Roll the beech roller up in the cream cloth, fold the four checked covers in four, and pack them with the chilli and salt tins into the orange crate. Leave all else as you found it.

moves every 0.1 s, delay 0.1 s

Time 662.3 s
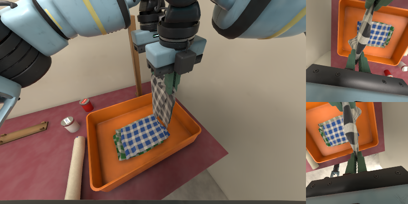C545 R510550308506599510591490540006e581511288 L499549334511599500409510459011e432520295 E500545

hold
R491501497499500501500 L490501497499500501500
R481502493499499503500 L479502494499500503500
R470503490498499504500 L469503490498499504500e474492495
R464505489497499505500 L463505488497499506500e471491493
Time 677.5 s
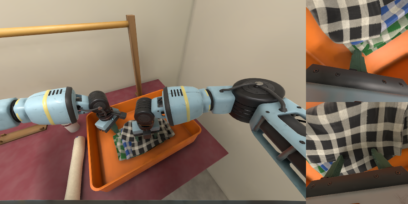C545 R489627310499600502598501519078e564553300 L446630320509599496462500408000e381555281 E500545

R504500498500497500500
R506500498500495500500
R507500498500495500500
R508500498500494500500
R508500498500494500500
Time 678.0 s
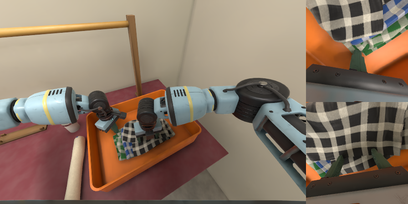C545 R492627309499600501597501525078e566552299 L446630320509599496462500408000e381555281 E500545

R508501498500494500500
R508501498500495500500e507496499
R508501498500495500500
R507500498500495500500
R506501499500496500500
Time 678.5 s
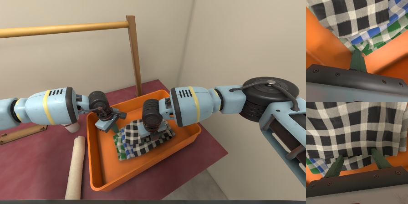C545 R496627308498600502594501535078e570551299 L446630320509599496462500408000e381555281 E500545

R504501499500497500500
hold
R501500500
hold
hold
hold
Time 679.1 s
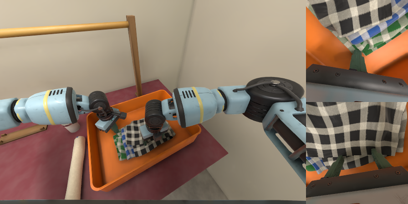C545 R498627307498600502592501539078e572551299 L446630320509599496462500408000e381555281 E500545

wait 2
R500496500500499500497
R500492500500499500493
R500489500
R498488500500501500479
R491491500500504500500
R482495499500506500470
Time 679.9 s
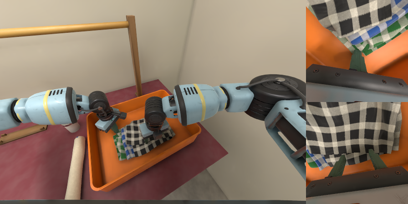C545 R497623307498600502592501540057e573549299 L446630320509599496462500408000e381555281 E500545

R471498498500508500500
R464498497500509500476e464500502
R466499498500508500500e466499501
R471500499500508500494
R477504500499508500500
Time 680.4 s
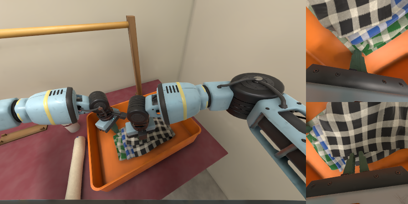C545 R481621306499600502597501525006e555549300 L447630320509599496462500408000e381555281 E500545

R481505501500508500495
R488507501500506500500
R494507500500505501500
R498507500
R499506501
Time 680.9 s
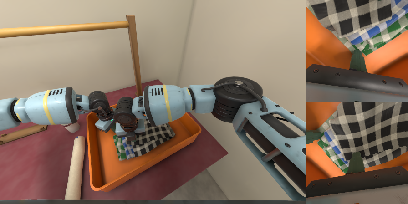C545 R474624306499600501599501514000e550552299 L447630320509599496462500408000e381555281 E500545

R499506501
R500506500
R500505500
R500504501
hold
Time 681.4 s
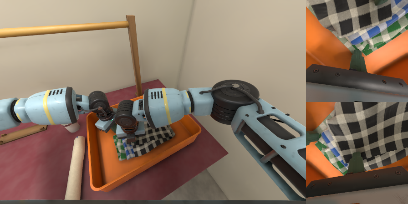C545 R474627306498600501599501513000e549554299 L446630320509599496462500408000e381555281 E500545

hold
hold
R502500499500499500500
R503500497500498500500
R504500497500497500500
R505500496500496499500
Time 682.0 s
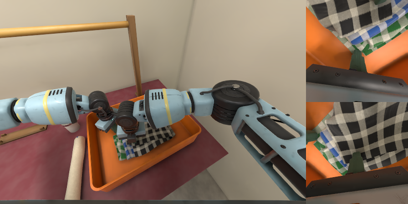C545 R475627306498600501599501515000e550554299 L446630320509599496462500408000e381555281 E500545

R505500495500496499500
R505501495500496500500
R506501496500496500500
R506500496500496500500
R505500495500496500500e504495501
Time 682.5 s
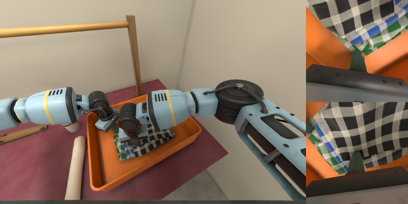C545 R477627303499600502598501522000e552554299 L446630320509599496462500408000e381555281 E500545

R505501495500496500500 Le501498501
R505500495500496500500
R505500495500496500500
R506501495500495500500
R505500495500495500500
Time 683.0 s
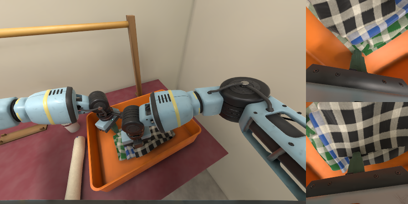C545 R480627300499600502596501529000e555552300 L446630320509599496462500408000e381554281 E500545

R505500495500495500500
R505501495500495500500
R505501495500496499500
R505500495499496499500
R504500496499496500500
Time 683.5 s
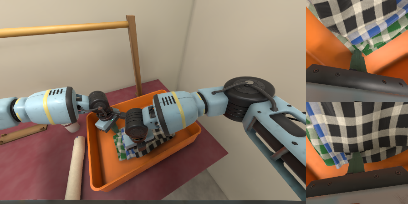C545 R483627297499600502592500539000e558551300 L446630320509599496462500408000e381554281 E500545

R503500498
R501501499500499500500
hold
hold
R500500500
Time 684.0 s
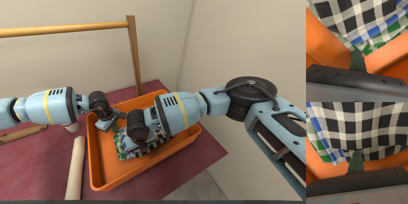C545 R484627296499600501591501542000e559552300 L446630320509599496462500408000e381554281 E500545

R500499500
R500496500500501500500
R500492501
R499490502500502500500
R496489504500504500500
R489492509500507500500
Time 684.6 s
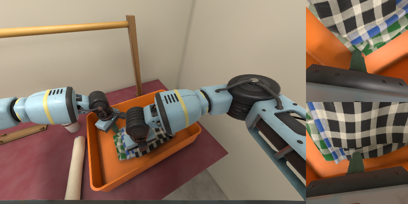C545 R484624297499600501592501539000e559550300 L446630320509599496462500408000e381554281 E500545

R484496514500509500500
R483499515500510500500
R485501513500509500500
R490506508500506500500
R494511505500504500500
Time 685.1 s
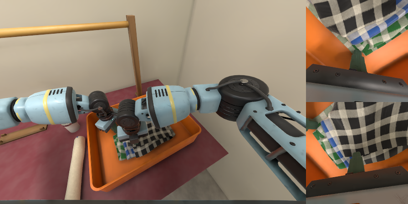C545 R476623303499600501597501524000e552550300 L446630320509599496462500408000e381554281 E500545

R498511502
R499508501
R500505501
hold
R500501500
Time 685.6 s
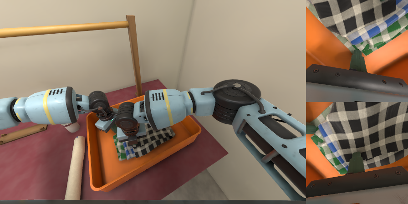C545 R475627304499600501598501522000e550554299 L446630320509599496462500408000e381554281 E500545

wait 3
R500501500
Re500497500
R500502500
R500502501
hold
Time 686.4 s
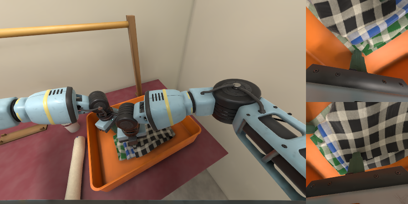C545 R475628304499600501598500522000e550553299 L446630320509599496462500408000e381554281 E500545

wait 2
R501501499500499500500
R503501498500498500500
R504501496500497500500
R505500495500496500500
R506500495500495500500
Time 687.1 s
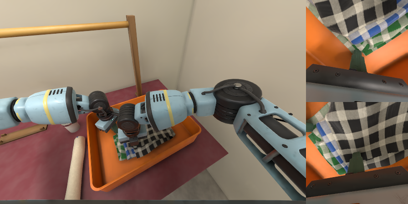C545 R476628303499600502597501524000e551553299 L446630320509599496462500408000e381554281 E500545

R506501496500495500500
R505501496500495500500
R505501495500495500500
R505501495500496500500
R505501495500496500500
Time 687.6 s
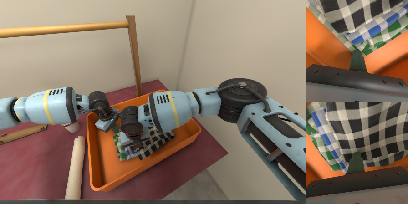C545 R479628300499600502594501533000e554553300 L446630320509599496462500408000e381554281 E500545

R505501495500495500500
R506501495500495500500
R506501495499495500500
R505501495499496499500
R504501496500497499500
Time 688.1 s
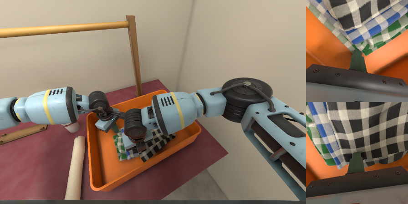C545 R482628298498600502591501541000e557552300 L446630320509599496462500408000e381554281 E500545

R503501497500498500500
hold
R500501500500499500500
hold
R500501500
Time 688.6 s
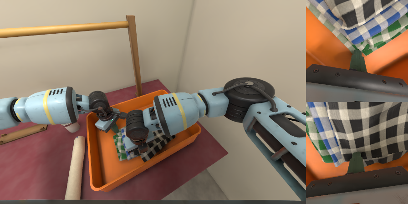C545 R483628296499600502589501545000e558552300 L446630320509599496462500408000e381554281 E500545

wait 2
R500500500
R501500500
R502500501
R502500501
R503500501500499500500
R504500502
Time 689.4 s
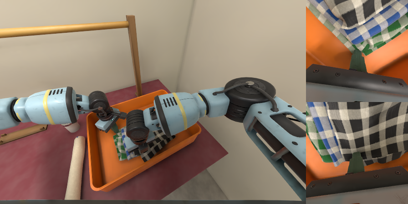C545 R484628296499600502589500545000e558552300 L446630320509599496462500408000e381554281 E500545

R506501503500499500500
R507501503
R508501503500499500500e506496500
R508500503
R509500503500499500500
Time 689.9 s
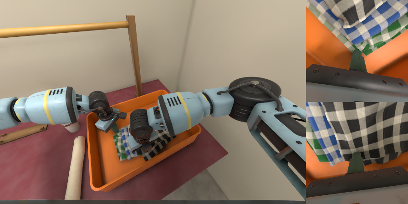C545 R487628297498600502588500547000e561551300 L446630320509599496462500408000e381554281 E500545

R508501503
R505501503
hold
R501500501
hold
